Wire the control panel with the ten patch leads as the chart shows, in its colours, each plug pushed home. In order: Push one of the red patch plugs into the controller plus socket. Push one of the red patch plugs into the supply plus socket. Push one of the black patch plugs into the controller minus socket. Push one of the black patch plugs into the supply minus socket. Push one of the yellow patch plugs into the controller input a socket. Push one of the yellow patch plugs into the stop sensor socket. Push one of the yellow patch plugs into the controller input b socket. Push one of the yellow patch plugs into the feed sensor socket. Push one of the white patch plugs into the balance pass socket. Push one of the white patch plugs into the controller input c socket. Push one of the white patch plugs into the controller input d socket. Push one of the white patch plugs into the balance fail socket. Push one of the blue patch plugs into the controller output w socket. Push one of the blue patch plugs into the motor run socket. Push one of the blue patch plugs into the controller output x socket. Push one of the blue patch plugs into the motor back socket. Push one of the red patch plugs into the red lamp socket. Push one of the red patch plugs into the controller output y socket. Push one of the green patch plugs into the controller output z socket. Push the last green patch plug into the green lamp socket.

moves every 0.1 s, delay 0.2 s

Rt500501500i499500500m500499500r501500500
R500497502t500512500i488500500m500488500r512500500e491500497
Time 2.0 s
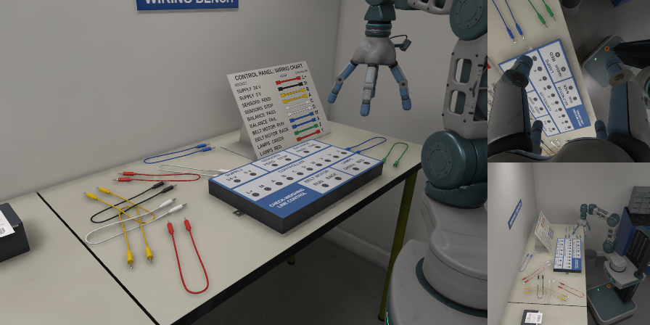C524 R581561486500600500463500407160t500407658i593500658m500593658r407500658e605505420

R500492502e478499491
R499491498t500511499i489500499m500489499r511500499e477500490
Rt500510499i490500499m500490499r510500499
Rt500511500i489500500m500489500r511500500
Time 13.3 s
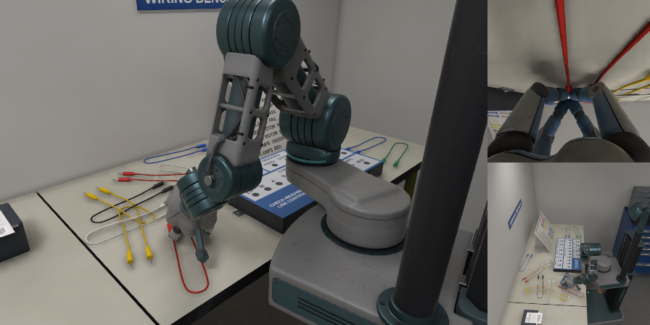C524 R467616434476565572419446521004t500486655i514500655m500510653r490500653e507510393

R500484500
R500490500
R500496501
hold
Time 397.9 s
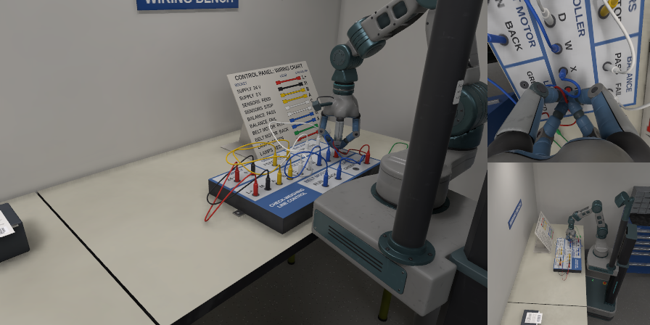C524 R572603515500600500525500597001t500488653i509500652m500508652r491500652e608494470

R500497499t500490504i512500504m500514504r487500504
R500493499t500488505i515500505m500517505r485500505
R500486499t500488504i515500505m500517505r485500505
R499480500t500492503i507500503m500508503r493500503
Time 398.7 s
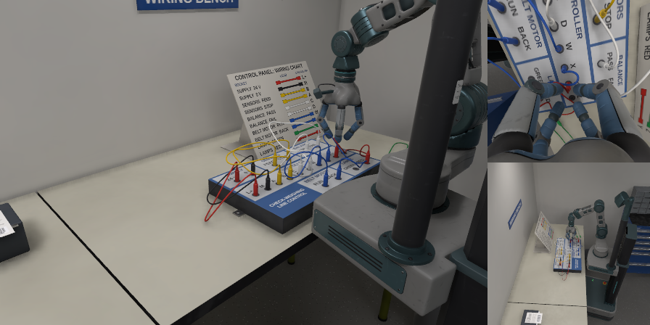C524 R572591515500600500525500597032t500473659i524500658m500524658r476500658e612492464

R500472500t500504499
R500474500
R500484500t500502499
hold
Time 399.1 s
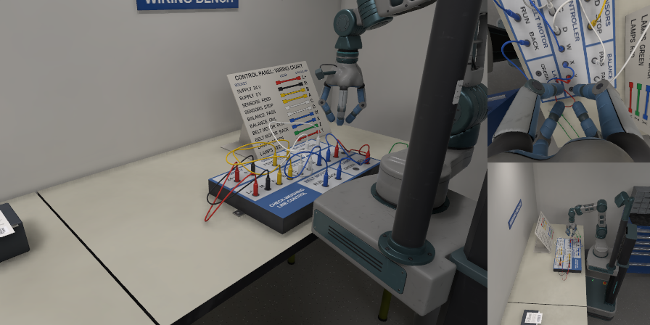C524 R572578514500600500525500597029t500476658i524500658m500524658r476500658e615491461

hold
hold
R506497506499506498500t500501500i499500500m500499500r501500500
R513494512499513495500t500505498i492500497m500493497r508500497
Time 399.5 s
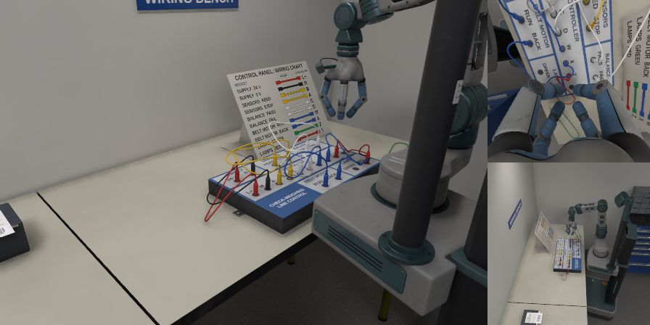C524 R572577515500600500525500597028t500476657i524500658m500524658r476500658e615491460

R521494517498520493500t500503500i498500500m500497500r503500500
R526496519497526492500t500505498i491500496m500491496r509500496
R528499519497529491500t500498501i501500501m500502501r499500501
R529501517497529490500t500499501i502500501m500502501r498500501
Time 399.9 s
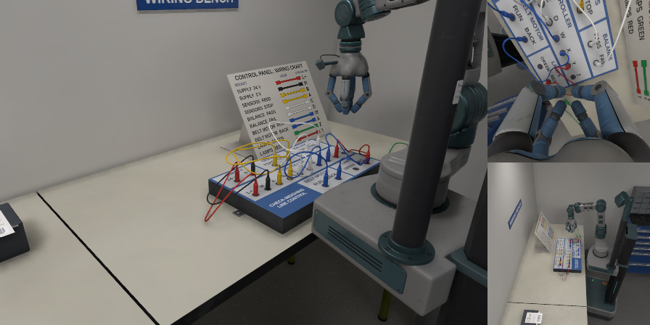C524 R580574521508600495551500586020t500480657i519500657m500519656r481500656e612491465

R528502514496530491500
R528503511496530491500e493509522
R527505509496531491500
R525506506496531491500
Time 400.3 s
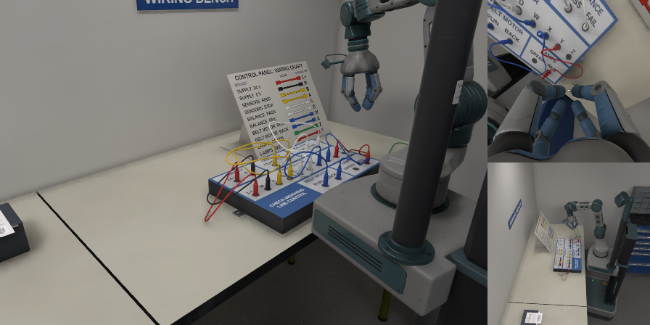C524 R593575527516597483583496555023t500479658i521500657m500521657r480500657e609494474

R523507505496531492500
R522509503495531492500
R521510501495532493500
R518512501495532493500
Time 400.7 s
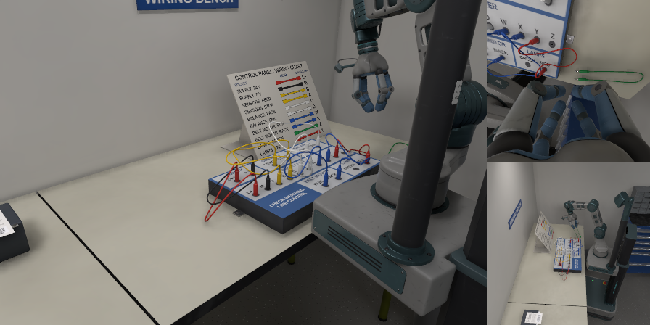C524 R604577529516594469598488512023t500479658i521500657m500521657r479500657e607497483

R517513499495532493500e518524512
R515514499495533494500
R513515498495533495500
R511517499495532496500
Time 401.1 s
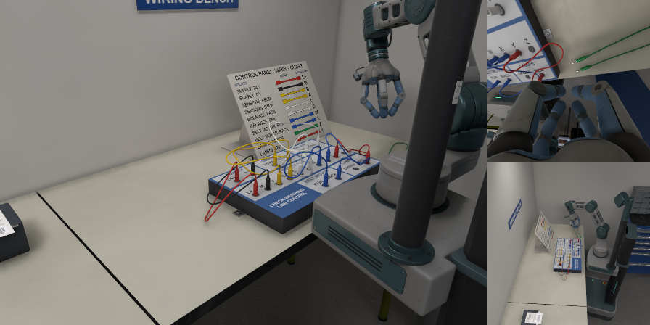C524 R610583528506589456591477466023t500479658i521500657m500521657r479500657e614507489

R508519500495532496500
R507521500494533496500
R507522500494533497500
R506524502495531498500
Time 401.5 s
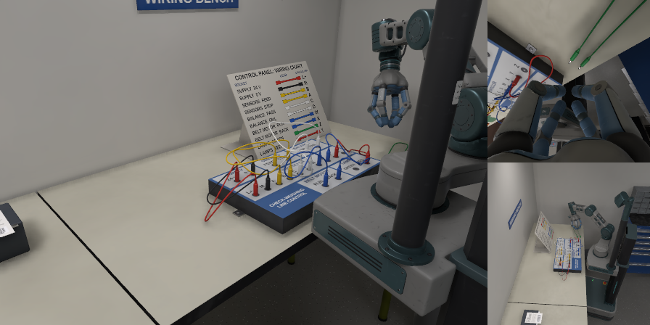C524 R614591528488586450563467429023t500479658i521500657m500521657r479500657e618522495

R504523502496525498500
R503519501497518499500
R501512501498509499500
R501505500
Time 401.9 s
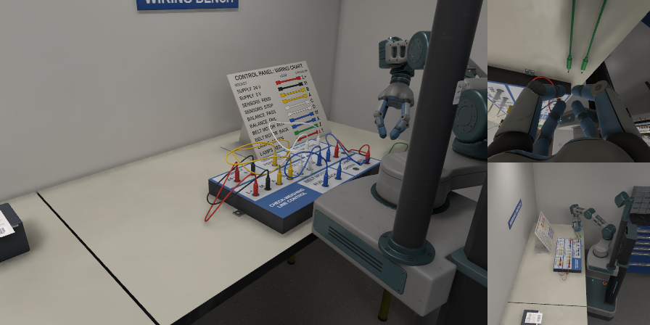C524 R615600529472583452531461414023t500479658i521500657m500521657r479500657e623534499

R499501500500500500500
hold
hold
R501514501494499504500
R502529502487499508500
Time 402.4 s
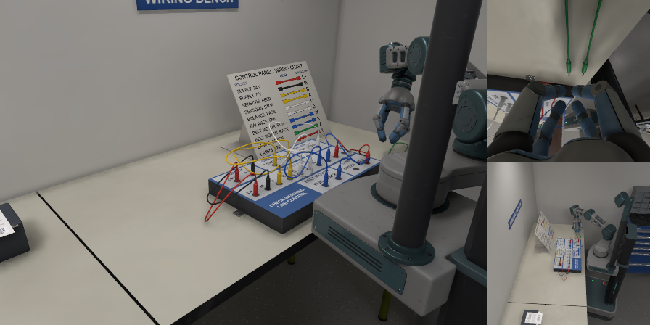C524 R615601529471583452529460413023t500479658i521500657m500521657r479500657e623535499

R503537503484499510500e504531537
R501534502486499509500e498524540
R499525500491499506500e496518529
R499516499497500502500
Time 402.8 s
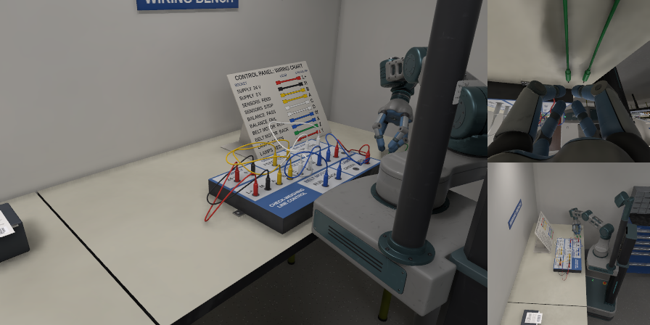C524 R616613529463569438536449422023t500479658i521500657m500521657r479500657e624546514

R501507499
hold
hold
Rt500497501i503500501
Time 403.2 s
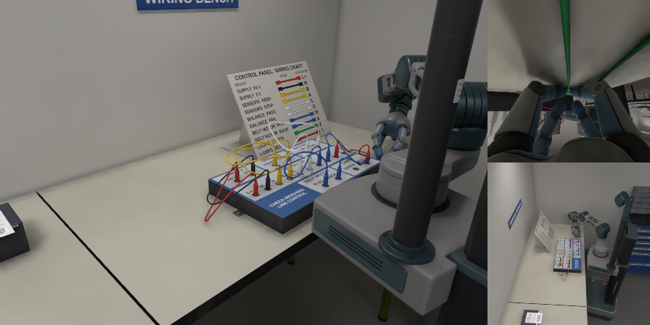C524 R616618529460564434538446425021t500481657i519500657m500521657r479500657e623549517

Rt500498501i497500501m500496500r505500500
hold
Rm500496500
Rt500504498i494500496m500493496r507500496
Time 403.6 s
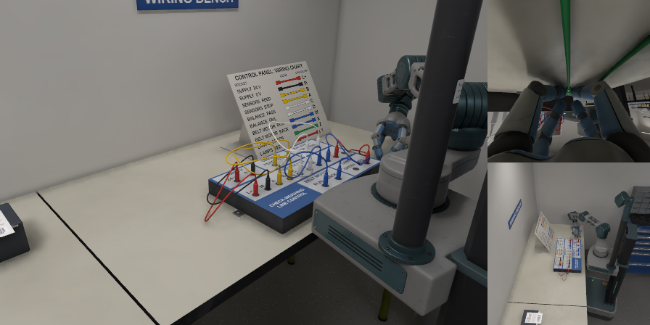C524 R615618529461564434538446425018t500481657i518500657m500518657r482500657e623549517

Rt500514493i479500487m500479487r521500487
Rt500523486i466500475m500468476r532500476
Rt500523486i466500475m500472479r528500478
Ri466500475m500473480r527500479
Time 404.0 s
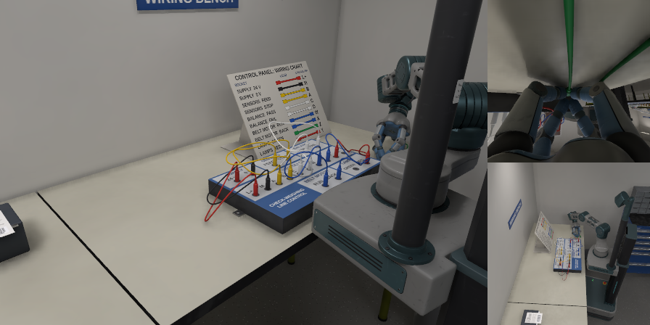C524 R616619529461564434538446425007t500484655i515500656m500509652r491500653e623549517

Rt500519489i470500478m500475482r524500482
Rt500522486i466500474m500472478r528500478
Rr528500477
Rm500471478
Ri466500473
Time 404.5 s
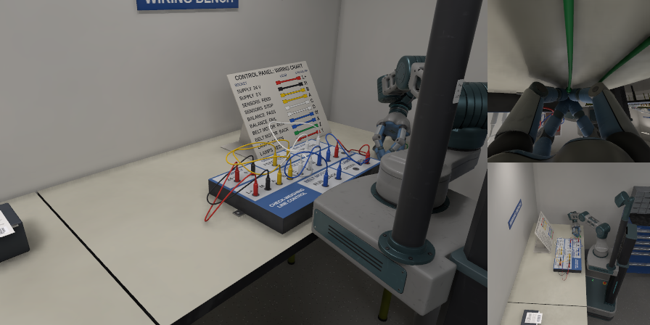C524 R616619529461564434538446425004t500486654i513500655m500509652r492500652e623549517

hold
R500497500
R500494500
R500489500t500520487i468500476m500474480r526500480
R500485500t500515492i475500484m500481487r519500487
R500483500t500510495i483500490m500488493r512500493
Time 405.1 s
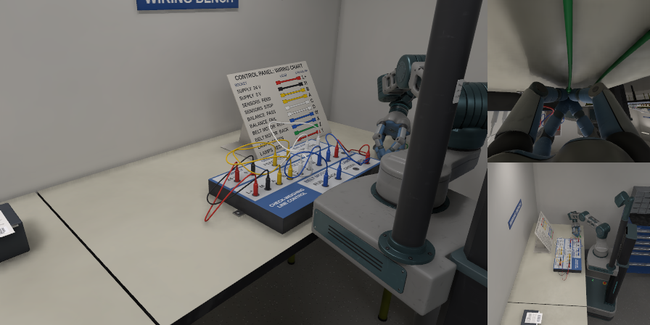C524 R616617529461564434538446425004t500486654i513500655m500509652r492500652e623547516

R500484499t500508497i486500492m500491495r509500495
R500490500t500508496
hold
hold
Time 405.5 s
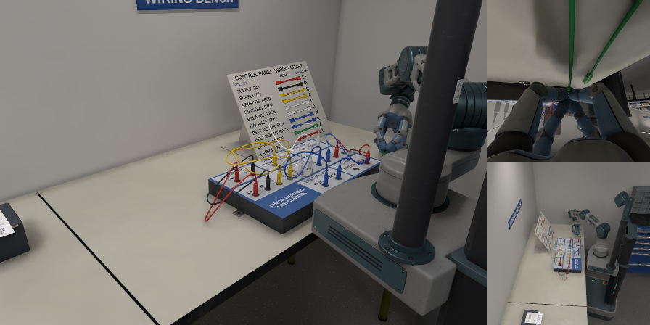C524 R616610529461565435537446424006t500485655i513500655m500510653r491500653e624541515

hold
R503485499500497501500
R506470498501494501500
R512462498503488503500t500510494i484500490m500488492r512500492
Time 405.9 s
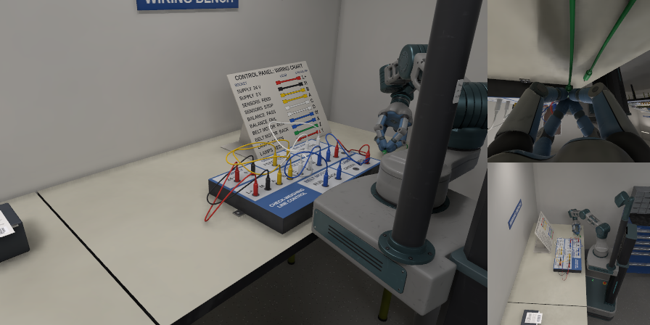C524 R616609529461564434538446425006t500485655i513500655m500510653r491500653e624539515

R518463497504481505500t500513493i480500488m500484490r516500490
R522470498505476507500t500515491i476500484m500480486r520500486
R522477499506473509500t500518489i473500480m500477483r523500483e509479485
R521484501508472511500t500520487i469500477m500474480r526500480e511489485
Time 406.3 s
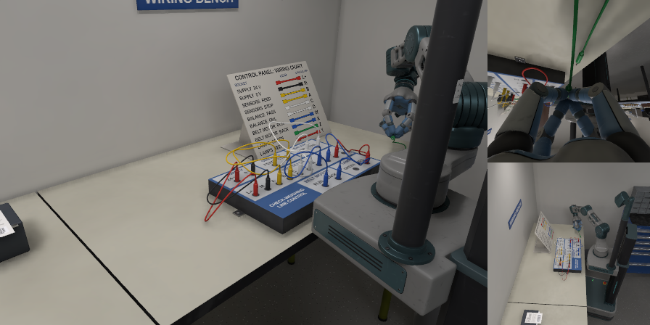C524 R622594528472566430557452433005t500485655i513500655m500510653r491500653e625524510

R520490501509472513500t500523485i466500473m500471477r529500476
R517497502510472515500
R513502502511472516500
R507505501513473518500r528500477
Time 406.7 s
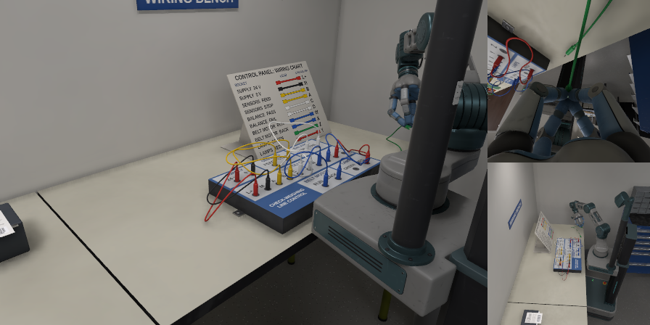C524 R632588528490571431586472458005t500485655i512500655m500509653r492500652e630520504

R502508500514475519500
R496510500514476520500
R490511500515477521500
R483511499516480522500e498473487
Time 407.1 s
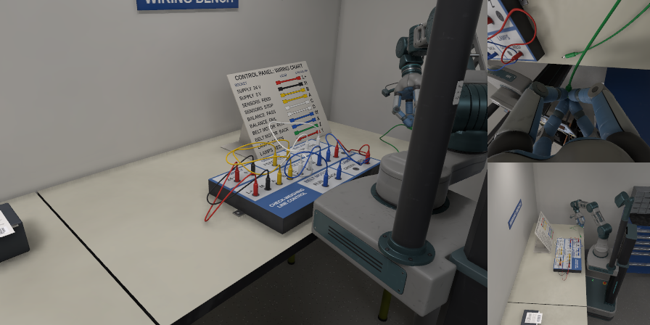C524 R634591529495582443600502494005t500485655i512500655m500509652r492500652e631513498

R477509497516482522500e504482485
R474507495516484522500
R470505494516487522500
R467502494516489523500
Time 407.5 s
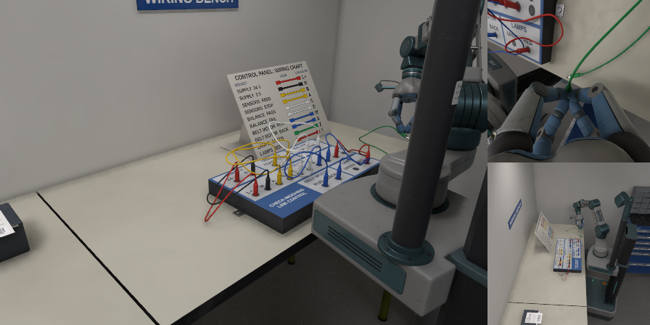C524 R626596529482590459591530527005t500485655i512500655m500509652r492500652e631504492

R466499493516490523500
R465497493516492523500
R463495493516493523500
R463493493516495523500
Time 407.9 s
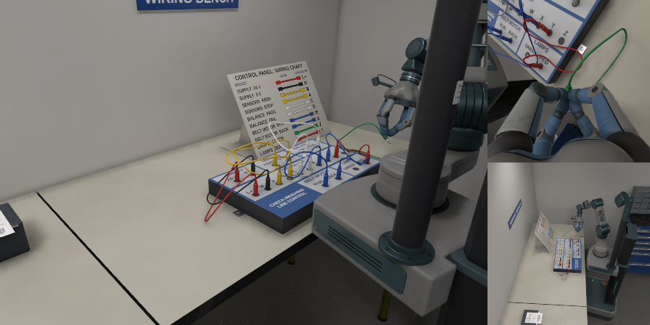C524 R611597526459588476571547552005t500485655i512500654m500509652r492500652e634501485

R464492492516497523500
R465494492516498524500
R467499493516499523500
R476512495512500518500e515516510
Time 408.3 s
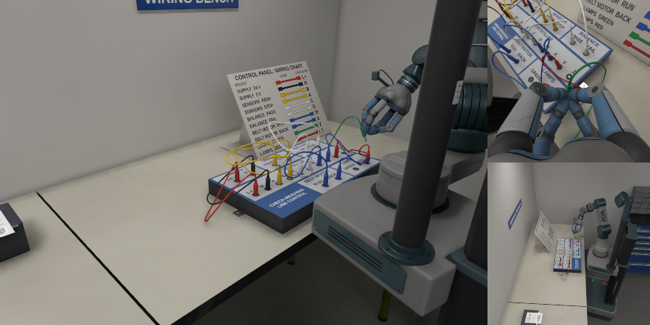C524 R594593524433574492550553569005t500485655i512500654m500509652r492500652e637501481

R487523497507501511500e515522514
R495522498503501506500e511519514
R499516499
R500509500t500521487i470500477m500474480r526500480
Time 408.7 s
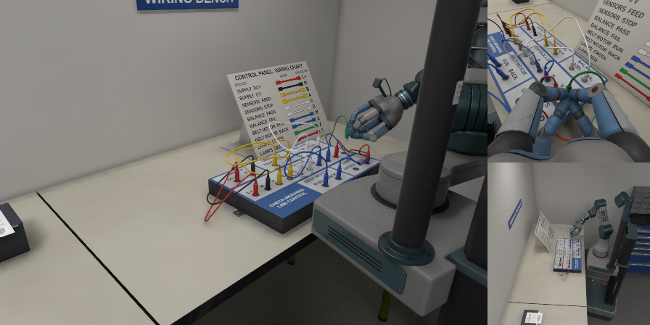C524 R584599522418558502538551577005t500485655i512500654m500509652r492500652e642508486

R500504500t500516491i477500484m500480487r519500487
R501502500t500511495i484500491m500488493r512500493
Rt500509496i487500493m500490495r509500495
Ri487500492m500490494
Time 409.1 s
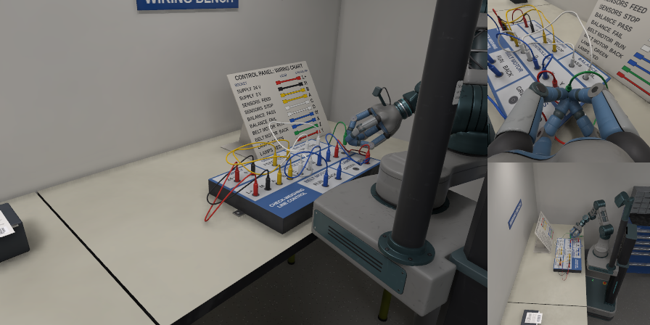C524 R584602522418557502538552577005t500485655i512500655m500510653r492500653e643509487

Rr510500494
hold
R500502500
R500504500501499499500
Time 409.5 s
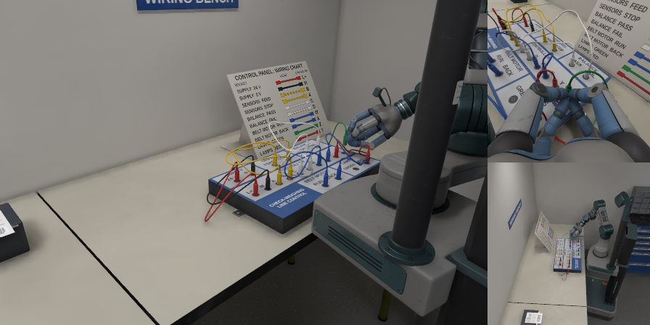C524 R584602522418557502538552577006t500485655i512500655m500510653r491500653e643509487

R500506500
R500507500500500500500
hold
hold
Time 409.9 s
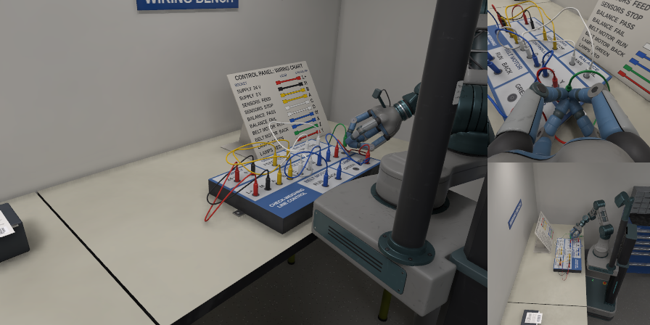C524 R584604522418557502538551578006t500485655i512500655m500510653r491500653e643511489

R500500500
hold
R500501500
R500502499499501498500
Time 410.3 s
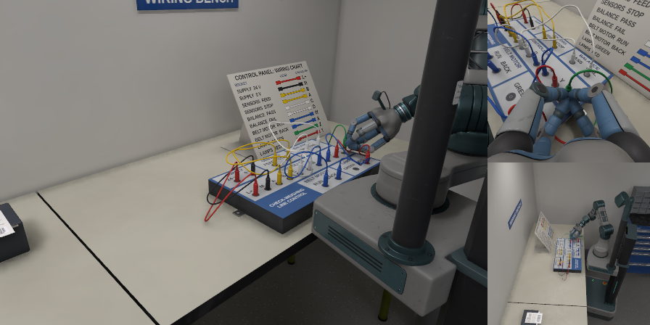C524 R584605522418557502538551577006t500485655i512500655m500510653r491500653e643511489

R501503499498501496500
R501503499498501495500
R500504499499501495500
R500504499499501495500t500511494i482500489m500485491r514500491
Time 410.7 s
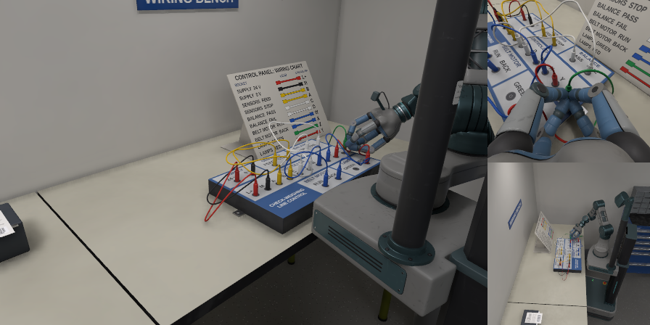C524 R585606522421561502541551576006t500485655i513500655m500510653r491500653e642509488

R500505500499501495500t500514492i478500486m500481488r518500488
Rt500516490i474500482m500478485r521500485
Rt500520488i470500478m500474481r526500481
Rt500523485i466500474m500471477r529500477
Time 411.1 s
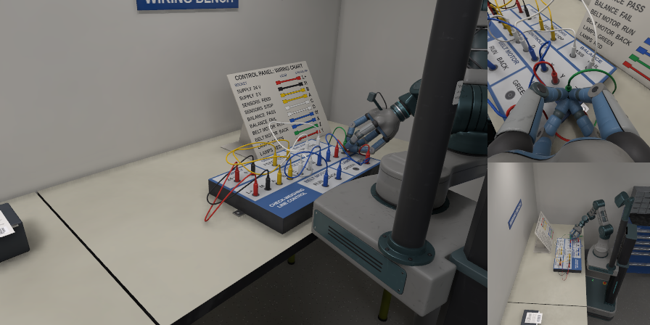C524 R585607522424565502545549575005t500485655i513500655m500510653r492500653e639507487

R500501500t500524484i465500472m500469475r530500475
Ri465500473m500470476r529500476
Rt500523485i466500474m500471477r528500477
R500500500t500522486i467500475m500472479r527500479
Rt500516490i475500483m500480486r519500486
Rt500502498i494500496m500498498r500500498
R500497499t500492502i509500502m500512504r486500504
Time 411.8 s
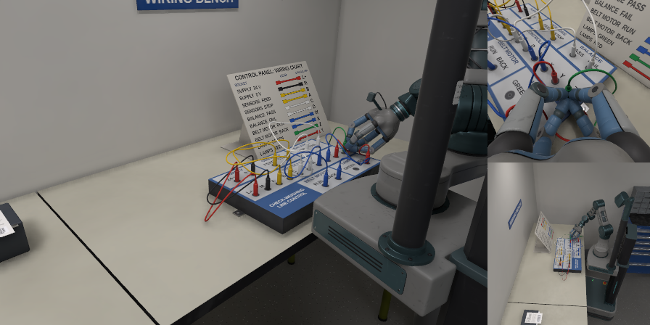C524 R585607522424565502545549575005t500485655i513500655m500509653r492500653e639507487

R499494499500500497500t500491502i511500502m500513504r485500504
R495490499499499484500t500490503i513500503
R491488499499499469500t500496501i507500502
R488488500499500462500i502500501
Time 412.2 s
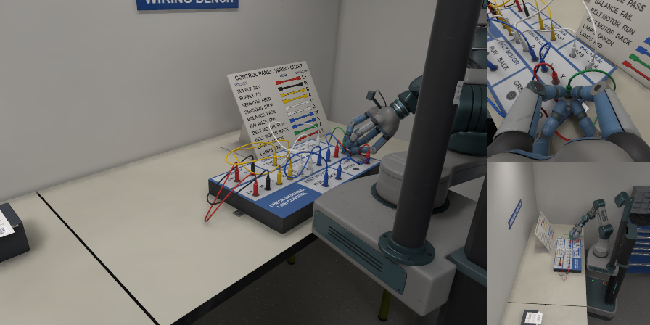C524 R584605522431572502549545575025t500477657i522500657m500521657r479500656e634502483

R489490500499500461500t500504500i496500500m500498501r502500501
R490493501499500461500t500506498i490500496m500491497r508500497
R489494501500500463500t500504500i495500500m500496500r503500500
R492496501500500476500t500504500i496500500m500496500r504500500
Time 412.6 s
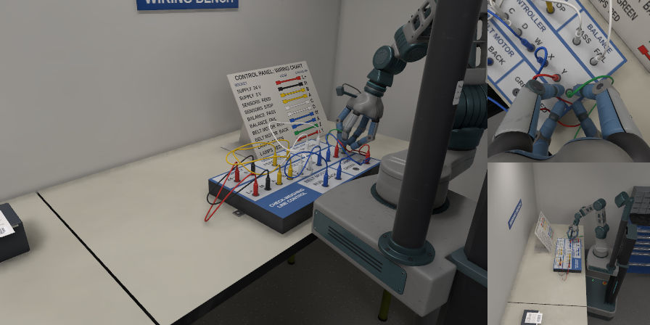C524 R581602521479598500565514574022t500479657i521500657m500520657r479500657e614492470

R496498500t500503501i499500502m500498502
Rt500504500i497500501m500497501r503500501
R500500500500500499500t500505500i496500500m500495500r504500500
Rt500505500i495500500m500494500r504500501
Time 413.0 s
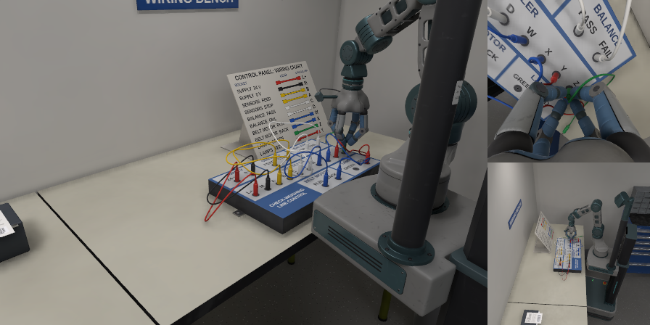C524 R580601522500600500567500574014t500483657i517500657m500516658r483500657e607492471

Rt500505500i495500500m500495500r504500500
Rt500499500i500500499m500497500r505500500
Ri501500500m500500499r505500500
Rr506500500
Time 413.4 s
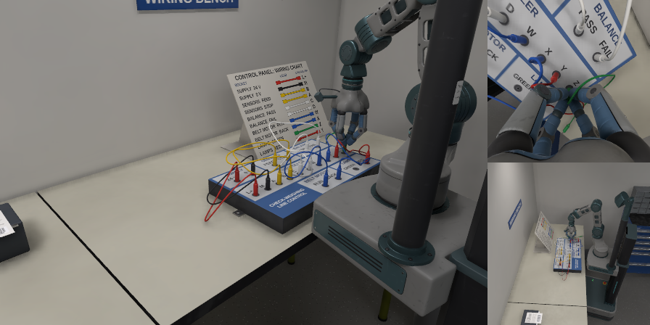C524 R580601522500600500567500574007t500487658i514500658m500513659r487500658e607492471

Rt500507497i490500496m500490495r508500495
hold
hold
R500503500
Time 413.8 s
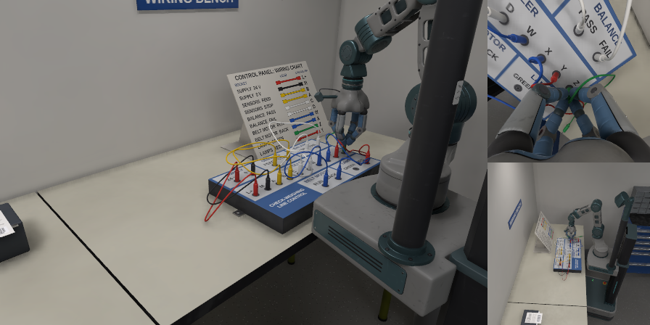C524 R580601522500600500567500574004t500488657i514500658m500510657r490500657e607492471

R500505500
R500507499
R500509499500500500500r505500498
R500511499
